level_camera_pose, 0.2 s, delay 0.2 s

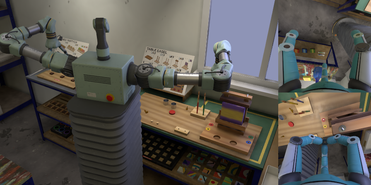R 444 792 1425, 1 100 2, 23 2 -97, 15, tips 0 -15 132, 14 8 132, -14 8 132. L -562 690 1646, 0 100 0, 99 0 17, 142, tips 0 82 147, 71 -41 147, -71 -41 147. Base. Camera 1131, -1 50 86, 100 3 0
R611698606501600502523502403015t500500500i500500500m500500500 L359672661500600500599500517142t500500500i500500500m500500500 B500500500

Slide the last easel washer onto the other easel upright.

R638695591502600502522501403000t500502499i495497496m503500499
